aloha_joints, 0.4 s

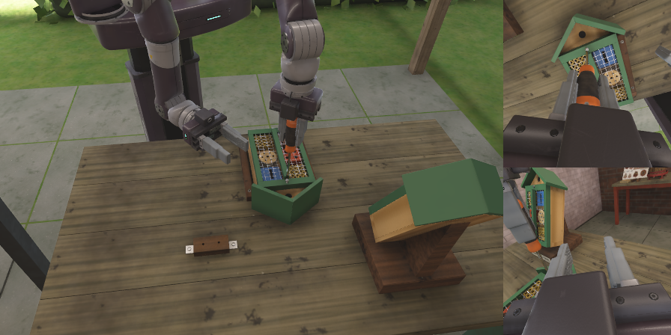R joints -15 40 81 62 0 -91 0, 506 -69 219, 96 26 -5, 26 -97 0, 46. L joints -16 51 18 64 0 47 -41, 548 52 237, 0 0 -100, -83 -55 1, 27. Torso joints 872. Base. Camera 1026 -342 763, -60 36 -71, 52 86 0
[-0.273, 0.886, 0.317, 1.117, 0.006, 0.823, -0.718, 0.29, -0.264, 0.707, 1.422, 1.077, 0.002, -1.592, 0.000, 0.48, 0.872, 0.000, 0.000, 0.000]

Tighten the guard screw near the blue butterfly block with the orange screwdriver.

[-0.269, 0.894, 0.312, 1.106, 0.009, 0.835, 0.158, 0.19, -0.264, 0.707, 1.422, 1.077, 0.002, -1.592, 0.000, 0.48, 0.872, 0.000, 0.000, 0.000]
